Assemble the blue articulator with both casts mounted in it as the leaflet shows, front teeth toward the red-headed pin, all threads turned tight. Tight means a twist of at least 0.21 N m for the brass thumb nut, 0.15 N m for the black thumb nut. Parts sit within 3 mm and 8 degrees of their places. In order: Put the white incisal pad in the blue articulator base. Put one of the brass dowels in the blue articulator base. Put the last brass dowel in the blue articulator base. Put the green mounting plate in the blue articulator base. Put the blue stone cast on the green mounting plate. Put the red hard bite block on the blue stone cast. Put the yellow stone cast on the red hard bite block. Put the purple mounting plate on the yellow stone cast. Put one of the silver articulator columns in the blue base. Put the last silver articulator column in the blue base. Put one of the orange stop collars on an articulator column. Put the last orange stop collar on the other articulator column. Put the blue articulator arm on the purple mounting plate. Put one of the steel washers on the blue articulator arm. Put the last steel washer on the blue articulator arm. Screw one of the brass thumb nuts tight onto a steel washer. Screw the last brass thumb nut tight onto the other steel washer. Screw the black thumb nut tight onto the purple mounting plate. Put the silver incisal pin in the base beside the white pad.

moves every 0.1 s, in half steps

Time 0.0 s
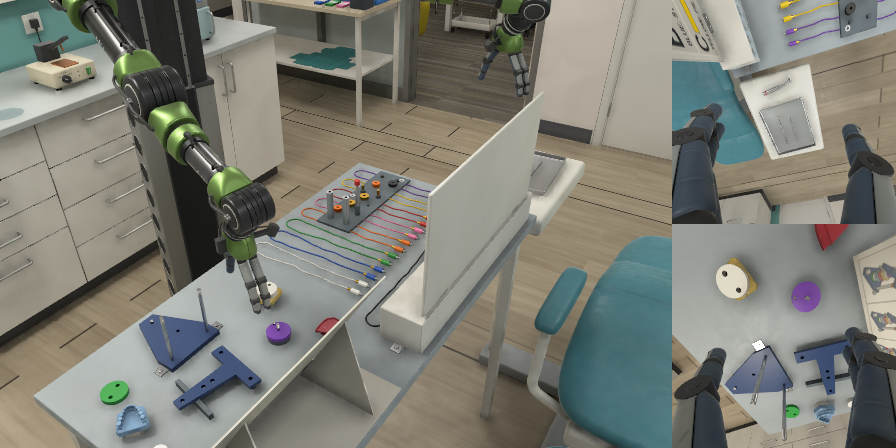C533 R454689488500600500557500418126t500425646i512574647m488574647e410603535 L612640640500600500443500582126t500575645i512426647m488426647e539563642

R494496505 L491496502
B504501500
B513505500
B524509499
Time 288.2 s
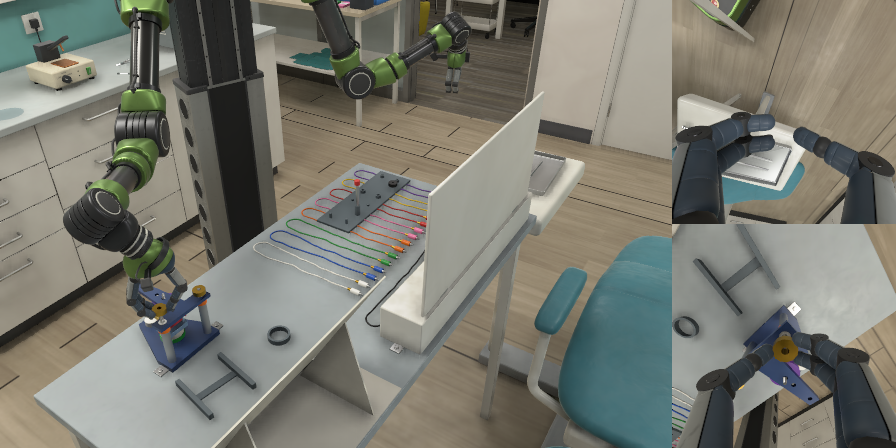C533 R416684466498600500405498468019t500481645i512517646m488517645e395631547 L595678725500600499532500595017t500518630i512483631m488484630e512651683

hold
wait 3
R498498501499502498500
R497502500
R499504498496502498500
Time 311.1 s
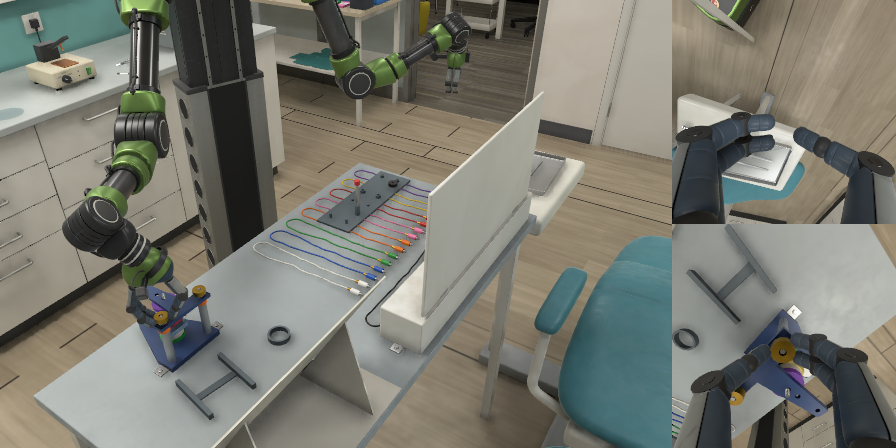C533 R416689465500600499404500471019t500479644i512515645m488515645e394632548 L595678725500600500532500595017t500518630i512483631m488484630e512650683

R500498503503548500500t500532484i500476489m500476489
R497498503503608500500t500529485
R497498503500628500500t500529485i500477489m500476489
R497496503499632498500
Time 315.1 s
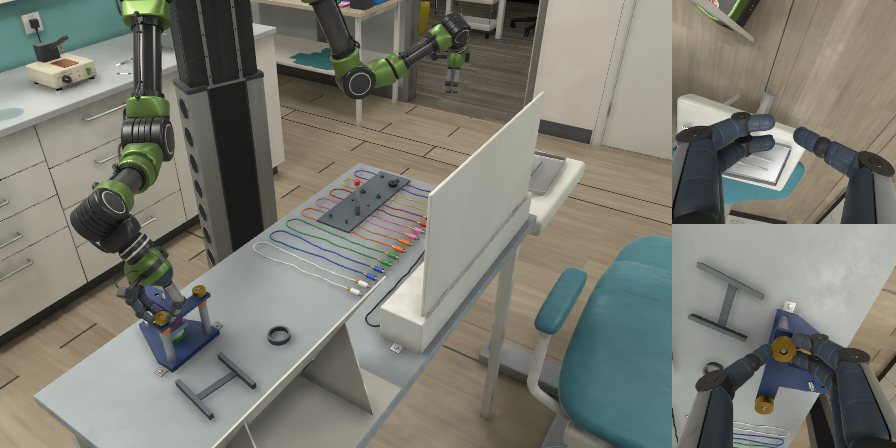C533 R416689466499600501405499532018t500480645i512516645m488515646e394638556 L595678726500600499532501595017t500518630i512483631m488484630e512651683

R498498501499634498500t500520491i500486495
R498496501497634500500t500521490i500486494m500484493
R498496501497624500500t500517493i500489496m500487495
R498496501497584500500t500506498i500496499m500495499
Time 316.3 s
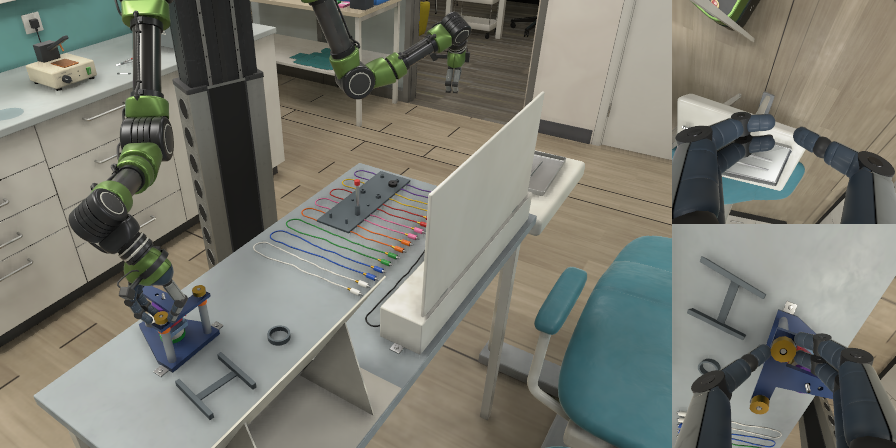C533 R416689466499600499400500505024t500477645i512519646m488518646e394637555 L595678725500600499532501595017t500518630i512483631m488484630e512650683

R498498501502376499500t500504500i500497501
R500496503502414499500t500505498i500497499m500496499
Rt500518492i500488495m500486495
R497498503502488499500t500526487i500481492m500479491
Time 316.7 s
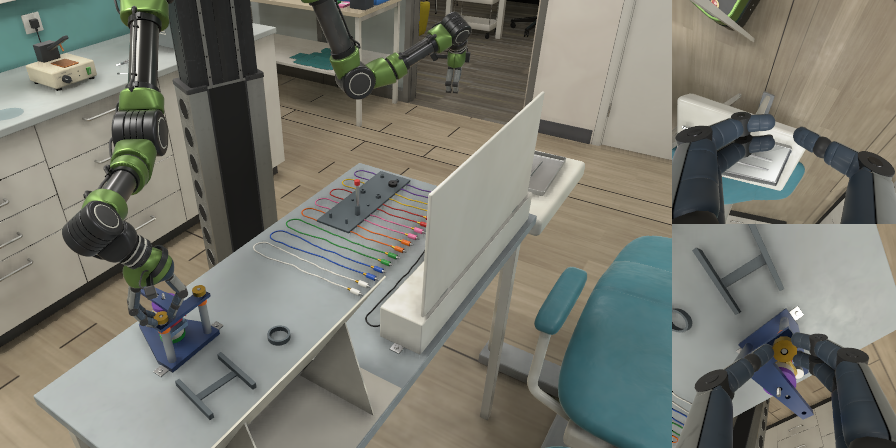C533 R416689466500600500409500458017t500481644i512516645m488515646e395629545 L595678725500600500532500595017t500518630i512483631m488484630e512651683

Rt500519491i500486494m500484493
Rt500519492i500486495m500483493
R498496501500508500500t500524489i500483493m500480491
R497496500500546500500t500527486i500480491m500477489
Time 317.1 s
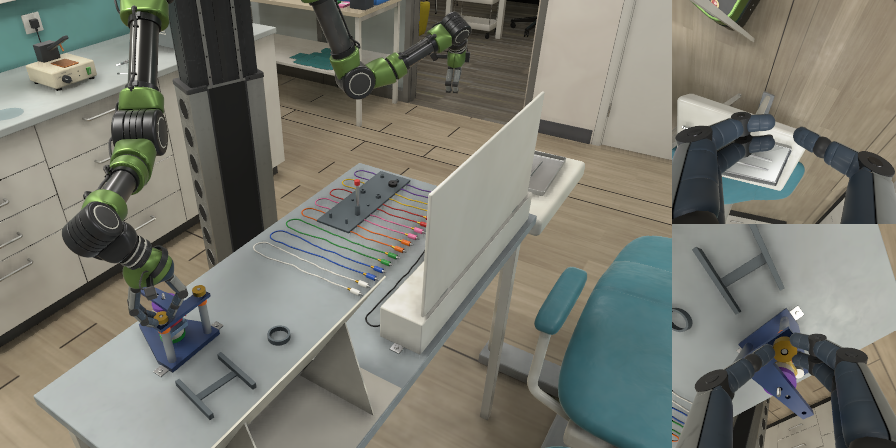C533 R416689466500600500408500461016t500482644i512515645m488515646e395628545 L595678725500600500532500595017t500518630i512483631m488484630e512651683

R496496501500590500500t500526487i500481492m500478490
R496496501500620500500t500521491i500486494m500482492
R497496503500632500500t500524489i500484493m500480491
R497496503499634498500t500526487i500482492m500478490
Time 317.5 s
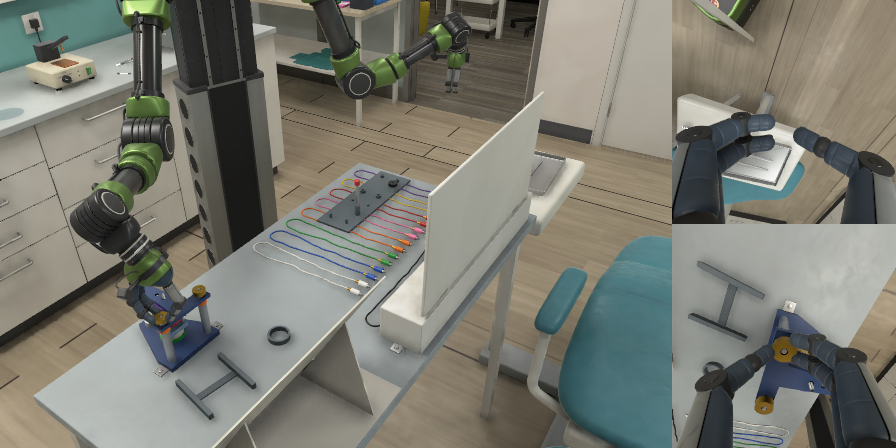C533 R416689466500600501405499531016t500482644i512514645m488514646e394637555 L595678725500600500532500595017t500518630i512483631m488484630e512651683

R497496503497634500500t500527486i500481491m500477489
R497496503497634500500i500481492
R498496501497626500500t500521491i500486494m500483493
R498496501497588500500t500507497i500495498m500494498
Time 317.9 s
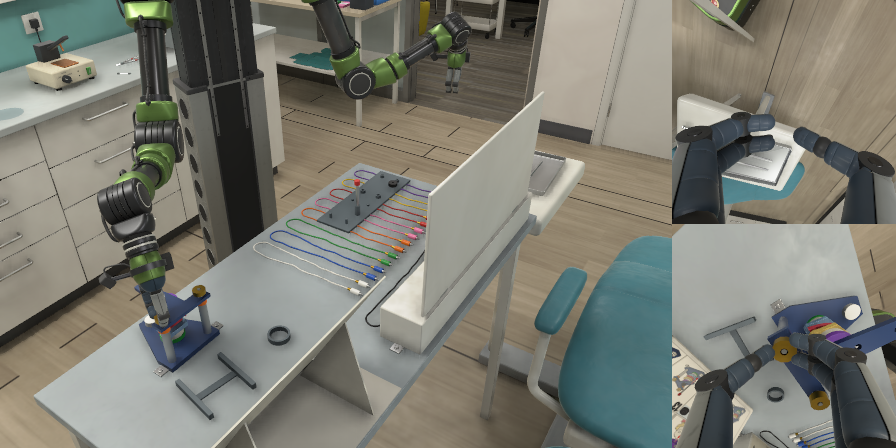C533 R416689466500600501456499590016t500481644i512514645m488514646e397644566 L595678725500600500532500595017t500518630i512483631m488484630e512651683

R498496501497534500500t500499500i500501500m500501500
R497496503498466501500t500498500i500502500m500502500
R498498501500412500500t500497500i500503500m500503500
R498498501500380500500
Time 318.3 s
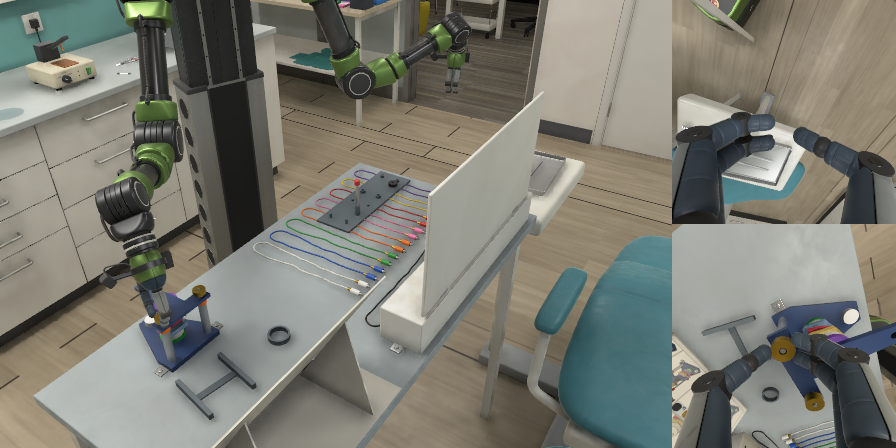C533 R416689466500600501436499577023t500477644i512517645m488517646e397644566 L595678725500600499532501595017t500518630i512483631m488484630e512650683

R497498500499370498500
R500498500500368497500
R500498500500368497500t500497501i500499501m500498500
R500498500500368497500t500505499i500497499m500495498
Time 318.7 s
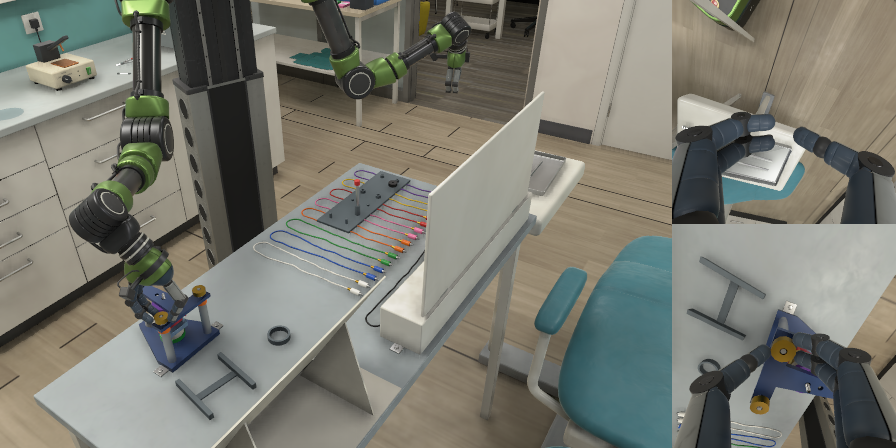C533 R416689466499600500400499505025t500476644i512518646m488518646e394637555 L595678725500600499532501595017t500518630i512483631m488484630e512650683

R498498501500382497500t500517494i500488496m500486495
R498498501502460499500t500529486i500479491m500477490
R498496501502548499500t500530485i500477490m500476489
R497496503502608499500i500478490m500476489
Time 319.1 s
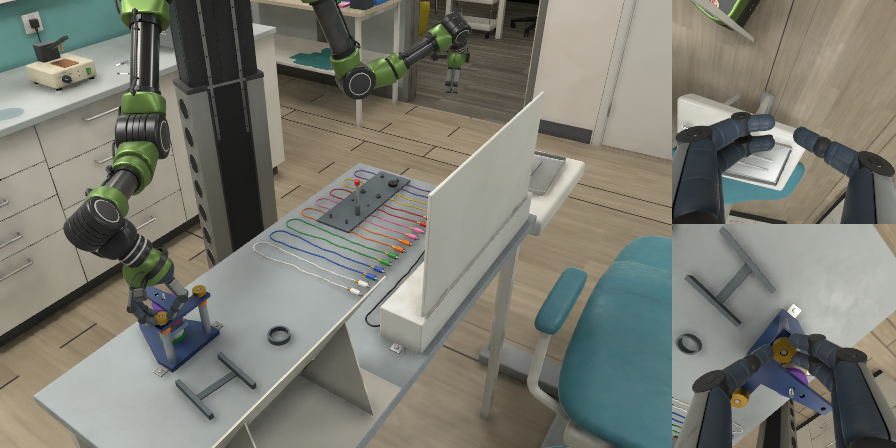C533 R416689466500600500400500492016t500481643i512514644m488514645e394633549 L595678725500600500532500595017t500518630i512483631m488484630e512651683

R497496503500628500500m500476489
R497496503500632500500
R500496503500634500500
R500496503499634498500
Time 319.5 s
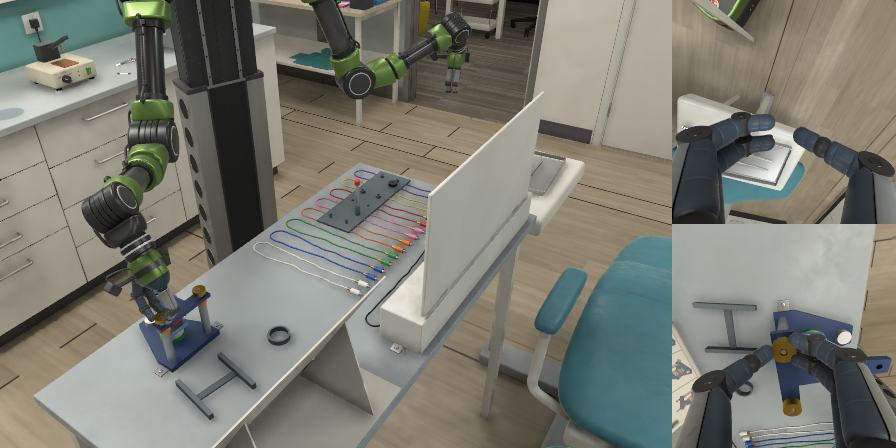C533 R416689466500600501426499567016t500481643i512514644m488514645e395642561 L595678725500600500532500595017t500518630i512483631m488484630e512651683

R500496503497626500500t500522490i500484493m500482492
R498496501497586500500t500508497i500494498m500494498
R498496501497534500500t500499500i500501500m500501500
R498496501498466501500t500498500i500502500m500502500
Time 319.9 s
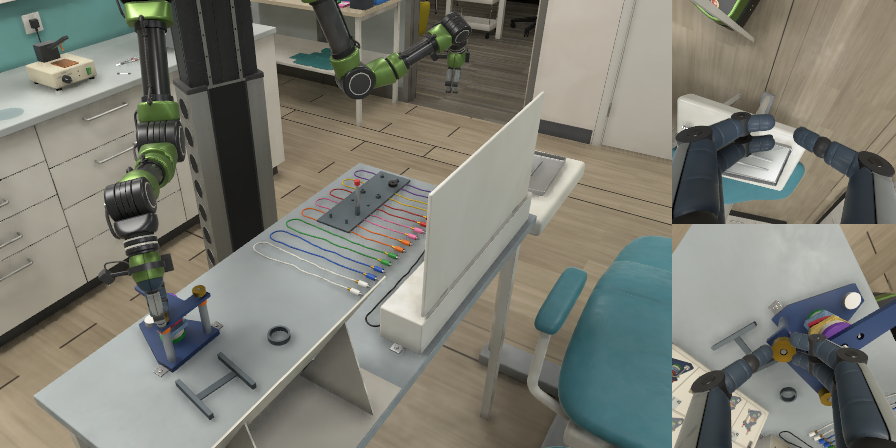C533 R416689466501600501464500593018t500479643i512515645m488515646e397645567 L595678725500600500532500595017t500518630i512483631m488484630e512651683

R498498501498414501500
R498498501500380500500
R497500500499370498500
R499498498500368497500
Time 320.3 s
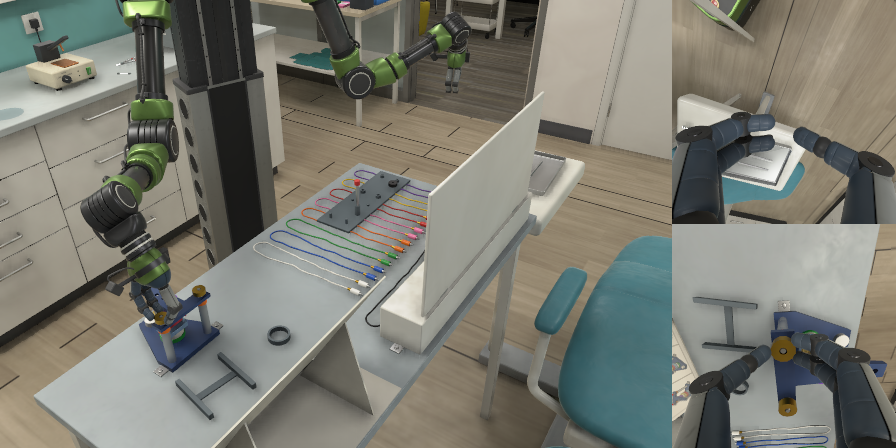C533 R416689466499600500411499545022t500477643i512517645m488516645e395641561 L595678725500600499532501595017t500518630i512483631m488484630e512650683

R498498501500368497500t500496502i500504502m500500501
R498498501500368497500t500508499i500494499m500493498
R498498501500382497500t500521492i500484494m500483493
R498498501502460499500t500531484i500475489m500475488
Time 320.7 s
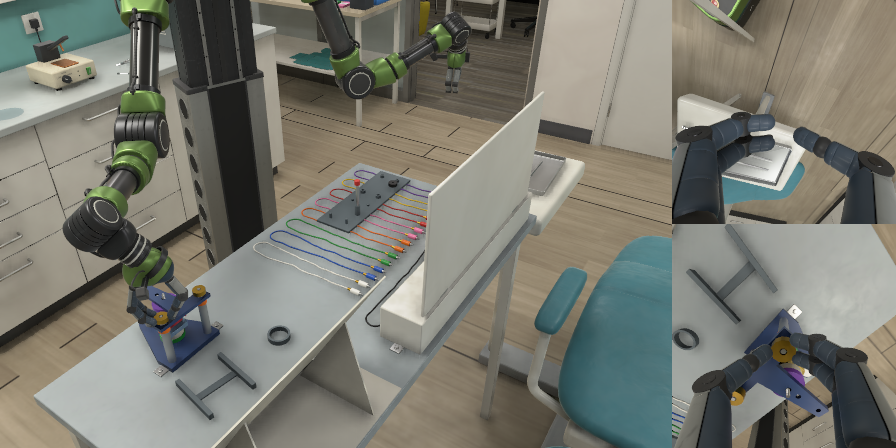C533 R416689466500600499404500471018t500480644i512514645m488515645e394632548 L595678725500600500532500595017t500518630i512483631m488484630e512651683

R498496501503548500500t500529485i500479490
R497496503503608500500t500527487i500480491m500476489
R498496504500628500500t500521492i500486495m500480492
R498496504499632498500
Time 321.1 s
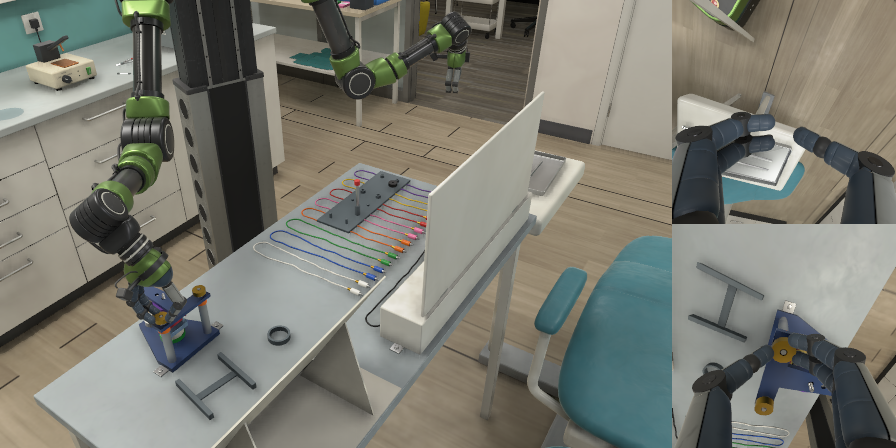C533 R416689466499600501405499532017t500480643i512513645m488515646e394638555 L595678725500600500532500595017t500518630i512483631m488484630e512651683

R498496504499634498500t500524489i500483493m500477490
R500498503499634498500t500527486i500480490m500475488
R500496503498626501500t500523490i500484493m500480491
R501496502497586500500t500508497i500495498m500493497
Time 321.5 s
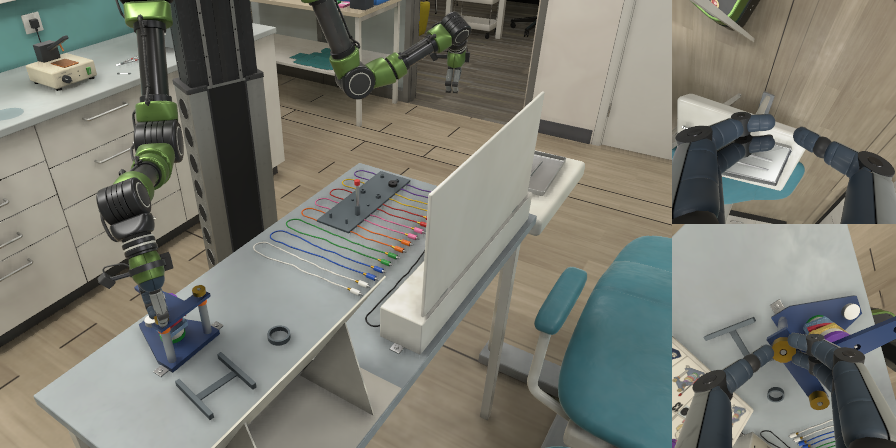C533 R415689466501600501457499590017t500480643i512513645m488515646e397644566 L595678725500600500532500595017t500518630i512483631m488484630e512651683

R501496502497534500500t500499500i500501500m500501500
R498496501498466501500t500497500i500502500m500502500
R498498501498412501500i500502500m500502500
R498498501500380500500t500499500
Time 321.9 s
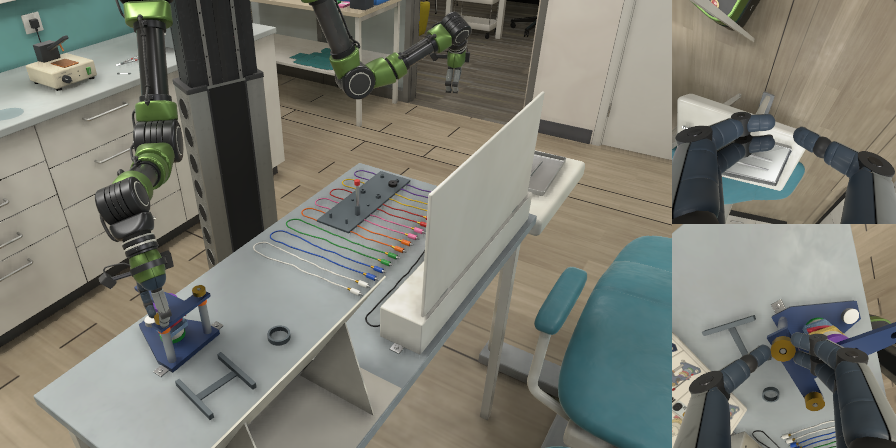C533 R416689466500600500437499577023t500477644i512516646m488518646e396644566 L595678725500600499532501595017t500518630i512483631m488484630e512650683

R498500501499370498500
R499498498499366498500
R499498498500366497500t500500502i500500501m500498501
R499498498502368499500t500501502
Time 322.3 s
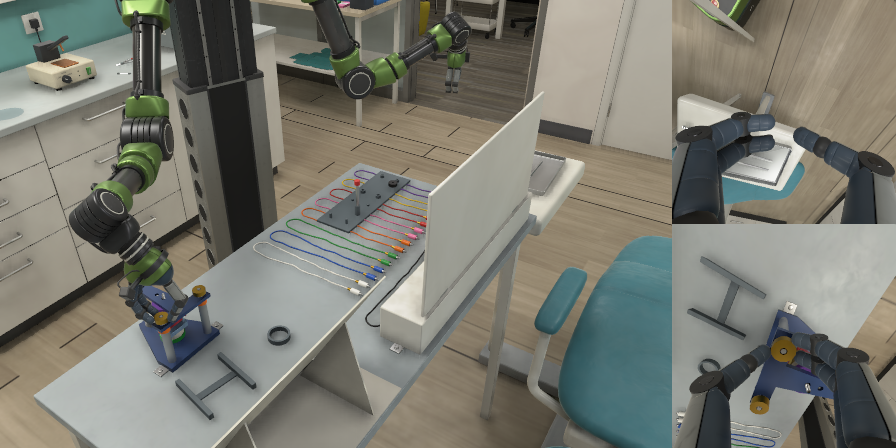C533 R416689466499600500400499505024t500477645i512517646m488518646e394637555 L595678725500600499532501595017t500518630i512483631m488484630e512650683

R498498501502384499500i500502501
R500498503502460499500t500504500m500499500
R500498503502548499500t500505500
R497498503500608500500t500505498i500496499m500495498
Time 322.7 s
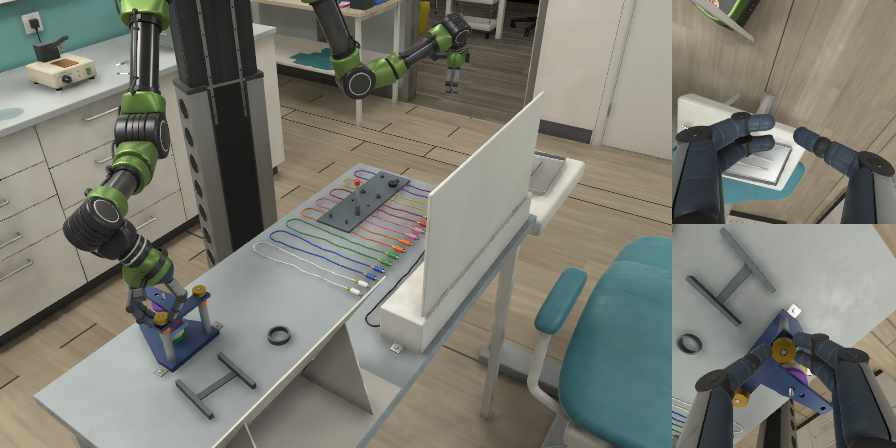C533 R416689465500600500400500492022t500479646i512518647m488518647e394632549 L595678725500600500532500595017t500518630i512483631m488484630e512651683

R497498505500628500500t500512495i500489496m500487495
R497498503500632500500t500518492i500484494m500483494
R498498501499634498500t500520491i500485494
R498496501497634500500t500521490i500485494m500486494
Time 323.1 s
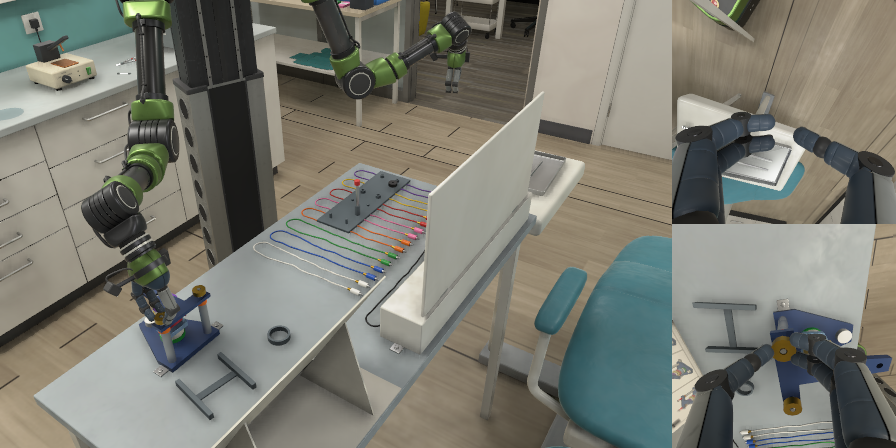C533 R416689466500600501427499568017t500481644i512515646m488514646e395642561 L595678725500600500532500595017t500518630i512483631m488484630e512651683

R498496501497624500500t500516494i500488496m500489496
R498496501497584500500t500505499i500496499m500496499
R498496501498534501500t500499500i500501500m500501500
R498496501498466501500t500497500i500502500m500502500
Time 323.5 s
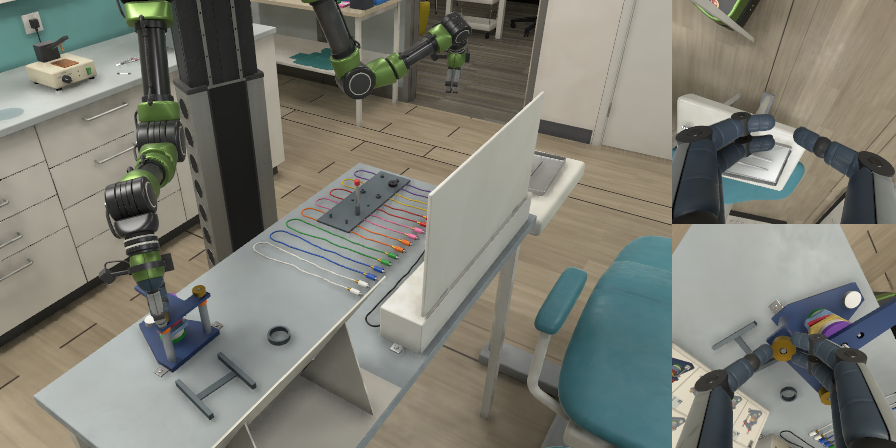C533 R416689466501600500464500593019t500479645i512516646m488515646e397645567 L595678725500600499532501595017t500518630i512483631m488484630e512651683

R497498500498412501500t500497500i500503500m500503500
R497498500500380500500t500497500i500503500m500503500
R497500500499370498500
R499498498500366497500
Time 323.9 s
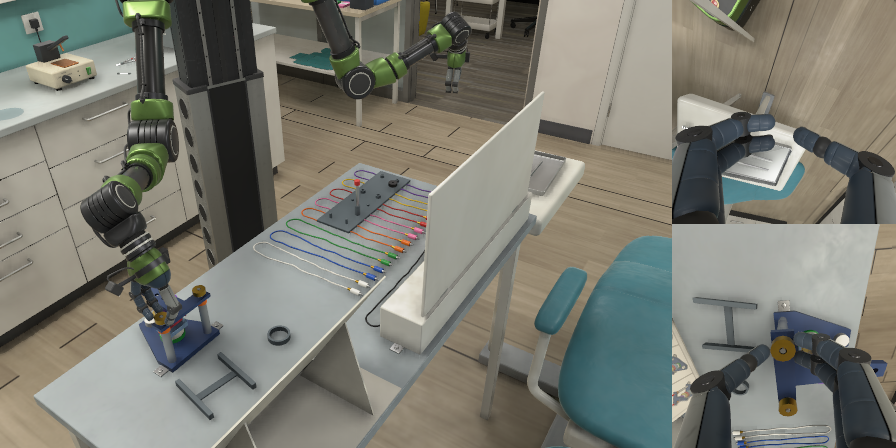C533 R415689466499600500411499546026t500476645i512519646m488518646e395641561 L595678725500600499532501595017t500518630i512483631m488484630e512650683

R498498501500366497500t500503500i500497500m500499500
R500498500500366497500
R498498501500376497500t500504500m500498500
R500496503502414499500t500499500i500501500m500499500
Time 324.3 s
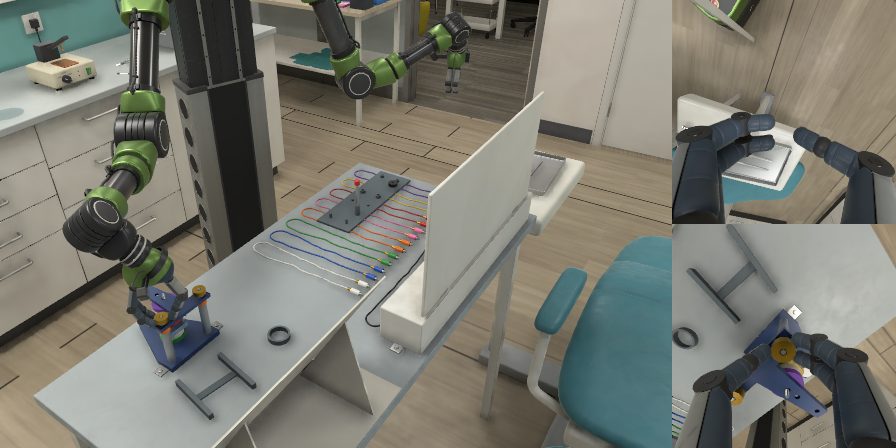C533 R416689465500600499405500468022t500478645i512517646m488517646e394632548 L595678725500600500532500595017t500518630i512483631m488484630e512650683

R498496504502458499500t500512496i500491497m500491497
Rt500524489i500482492m500482492
Rt500520491i500484493m500484493
Ri500486494m500485494
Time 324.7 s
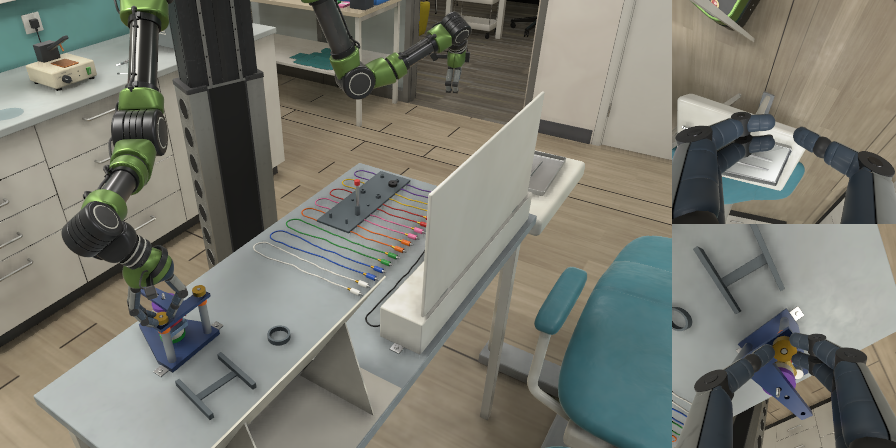C533 R416689466501600500409500458016t500481644i512515645m488515645e395629545 L595678725500600500532500595017t500518630i512483631m488484630e512651683

R498496501500508500500t500522490i500483493m500482492
R497496500500546500500t500523489i500482492m500481491
R497496500500590500500t500524488i500480491m500479491
R497496503500622500500t500526487i500479491m500478490
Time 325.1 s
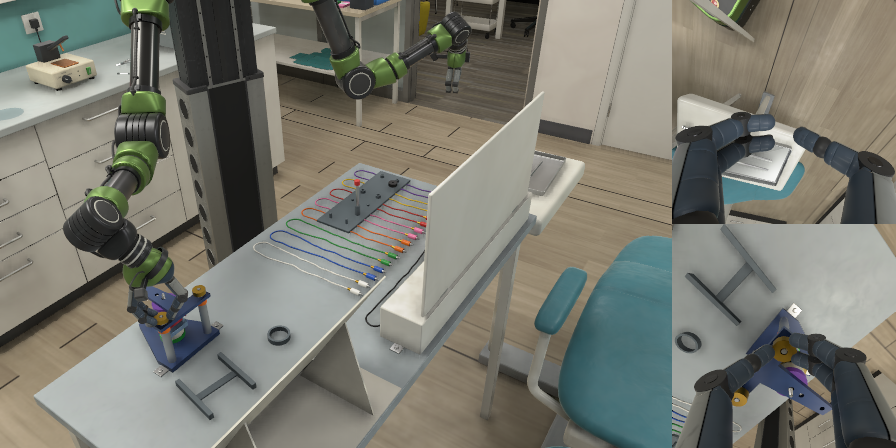C533 R416689466500600500400500491016t500481644i512514645m488514645e394632549 L595678725500600500532500595017t500518630i512483631m488484630e512651683

R497496503500632500500t500529485i500477490m500476489
R497496503500634500500
R498496501499634498500t500528485m500477489
R497496503497634500500t500527486i500479490m500478490
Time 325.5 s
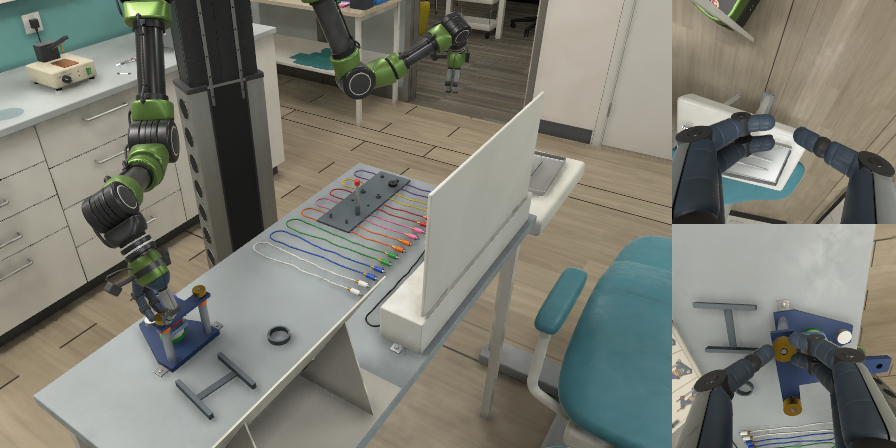C533 R416689466500600501426499567015t500481644i512514645m488514645e395642561 L595678725500600500532500595017t500518630i512483631m488484630e512651683

R498496501497626500500t500521491i500484493m500483493
R498496501497586500500t500507497i500494498m500494498
R498496501497534500500t500499500i500501500m500501500
R498496501497466500500t500498500i500502500m500502500
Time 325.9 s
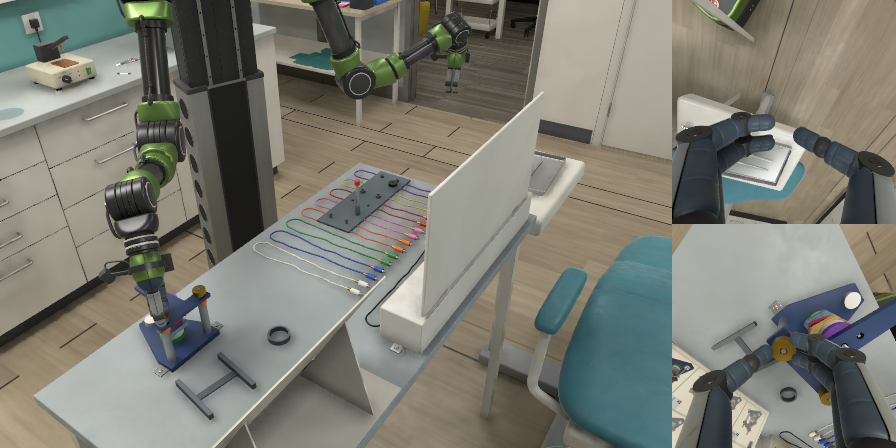C533 R416689466500600500463500593019t500479644i512515646m488515646e397645567 L595678725500600499532501595017t500518630i512483631m488484630e512651683

R498498501500412500500t500497500i500503500m500503500
R497498500500380500500
R497500500499370498500
R500500500500368497500
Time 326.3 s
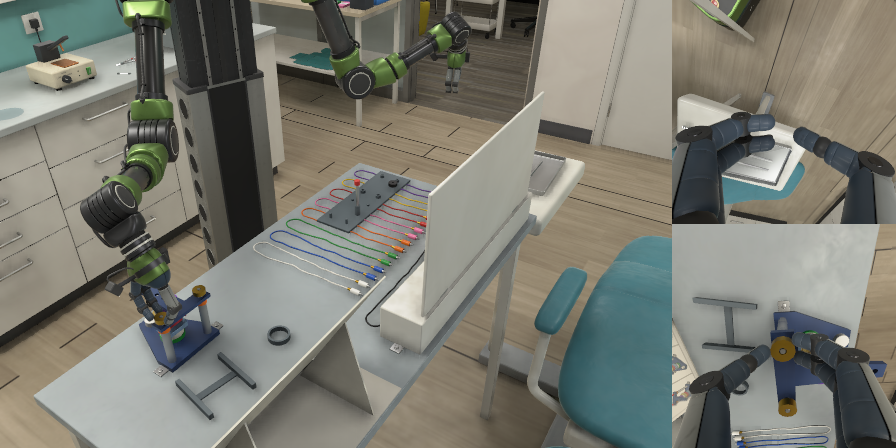C533 R415689466499600500411499545024t500477644i512517646m488518646e395641561 L595678725500600499532501595017t500518630i512483631m488484630e512650683

R500498500500368497500t500501502i500499501m500499501
R500496500500368497500
R498496501500382497500t500502501
R500498503502460499500t500505500m500499500
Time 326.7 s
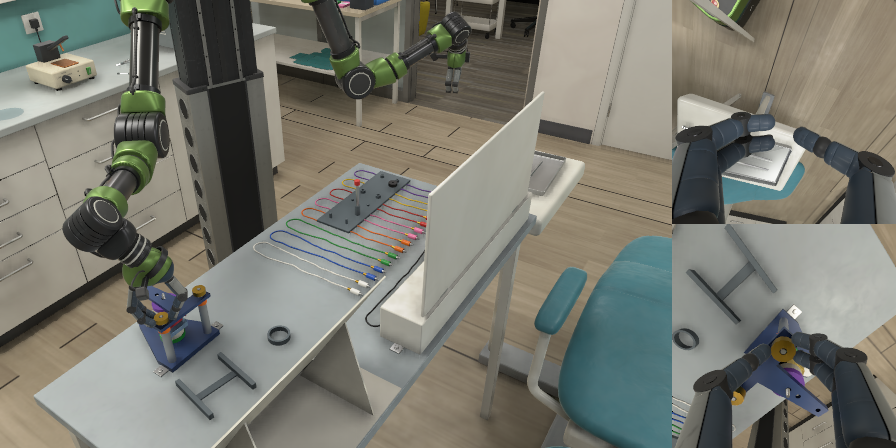C533 R416689465500600499404500471022t500477646i512517647m488517647e394632548 L595678725500600500532500595017t500518630i512483631m488484630e512650683

R498498504502548499500t500501500m500498500
R497498503502608499500t500512495i500490496m500489496
R497498503502628499500t500522490i500482493m500480492
R498498501500632500500t500525488i500480491m500480491
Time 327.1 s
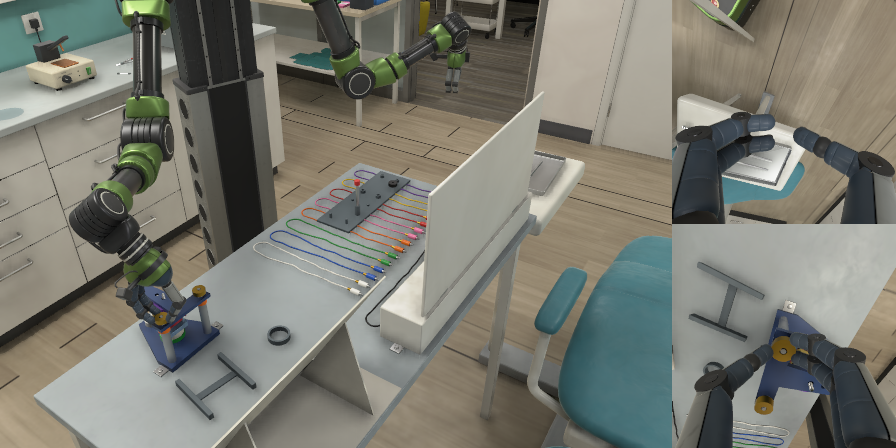C533 R416689466500600501405500532017t500480645i512515646m488514646e394638555 L595678726500600499532501595017t500518630i512483631m488484630e512651683

R500498503498634501500t500523490i500482493m500483493
R500496503498634501500t500521491i500484493m500484493
R500496503497626500500t500515494i500488495m500488495
R498496501497586500500t500505499i500496499m500496499
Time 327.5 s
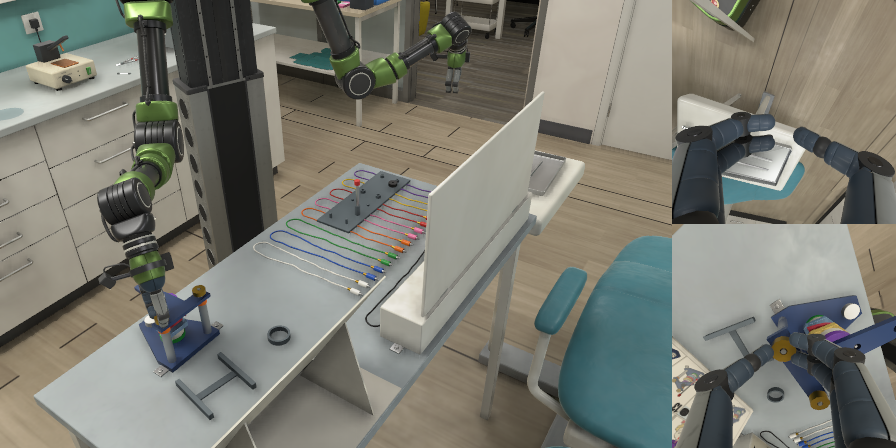C533 R416689466500600501457499590017t500480644i512514646m488514646e397644566 L595678725500600500532500595017t500518630i512483631m488484630e512651683

R498496501497534500500t500499500i500501500m500501500
R498496501498466501500t500498500i500502500m500502500
R498498501498412501500t500497500i500503500m500503500
R497498500499380498500i500503500m500503500
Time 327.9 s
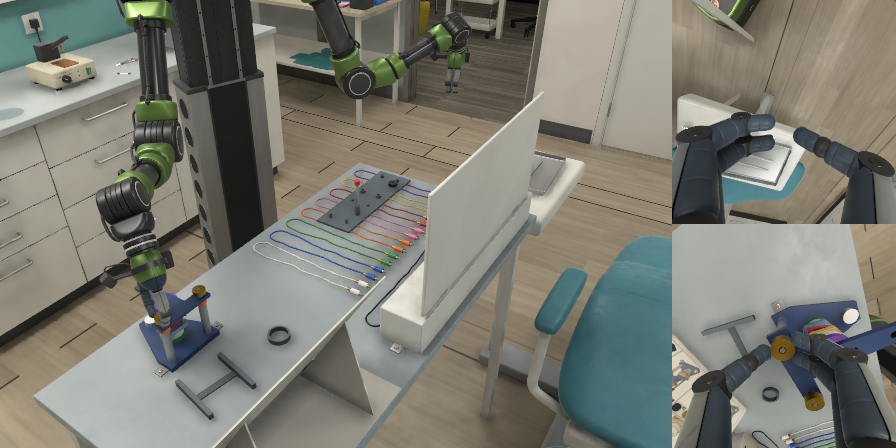C533 R416689466499600501436499577023t500477645i512517646m488517647e397644566 L595678725500600499532501595017t500518630i512483631m488484630e512650683

R499498498499370498500t500498500
R499498498500368497500
R500498500500366497500t500503500i500498500m500498500
R498498501500366497500m500498500
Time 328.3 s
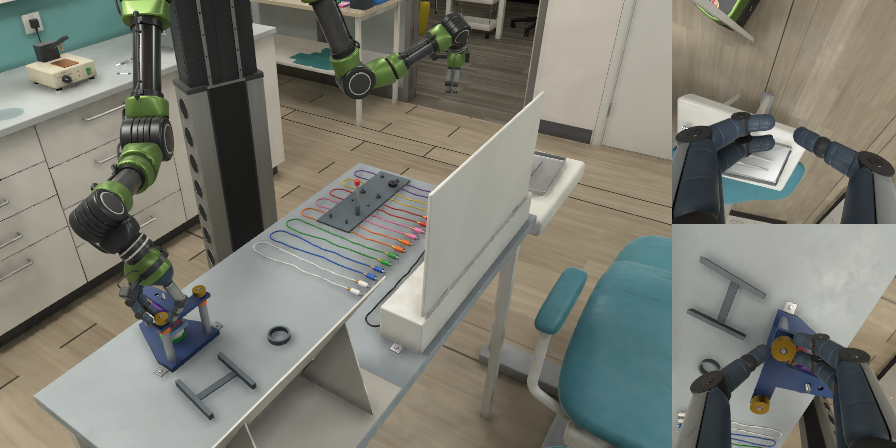C533 R416689466499600500400499505024t500477645i512518647m488518647e394637555 L595678725500600499532501595017t500518630i512483631m488484630e512650683

R498498501500382497500t500504501
R498498501502460499500t500501501m500500499
R498498501503548500500t500511496i500491497m500490497
R497498503500610500500t500523489i500481492m500481492
